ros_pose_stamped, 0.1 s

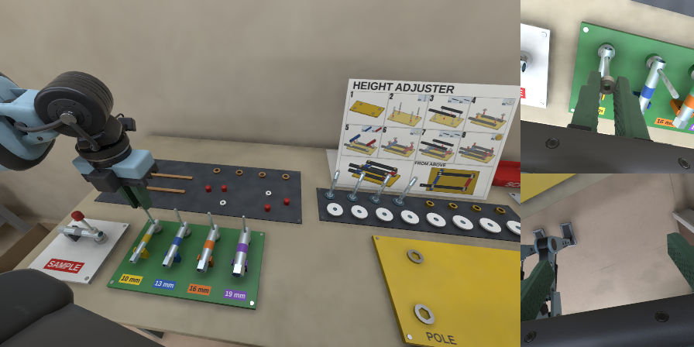R 322 -500 1098, 0 0 -100, 0 -100 0, 110. L 391 344 920, 0 0 -100, 19 -98 0, 14. Base. Head 18 43. Camera 215 26 1246, 70 23 -68, 31 -95 0
right_pose: {position: {x: 0.3224, y: -0.5002, z: 1.0977}, orientation: {x: 1.000, y: -0.001, z: 0.001, w: 0.000}}
right_gripper: {position: 0.1100}
left_pose: {position: {x: 0.3913, y: 0.3441, z: 0.9197}, orientation: {x: 0.995, y: 0.095, z: -0.001, w: 0.002}}
left_gripper: {position: 0.0144}
base: {forward: 0.0000, left: 0.0000, turn_left: 0.000}
head: {pan: 0.318, tilt: 0.745}

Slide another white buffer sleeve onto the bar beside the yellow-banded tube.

right_pose: {position: {x: 0.3223, y: -0.5003, z: 1.0977}, orientation: {x: 1.000, y: -0.001, z: 0.001, w: 0.000}}
left_pose: {position: {x: 0.3910, y: 0.3450, z: 0.9037}, orientation: {x: 0.995, y: 0.095, z: 0.000, w: 0.001}}
left_gripper: {position: 0.0001}
base: {forward: -0.0001, left: 0.0001, turn_left: 0.000}
head: {pan: 0.316, tilt: 0.745}
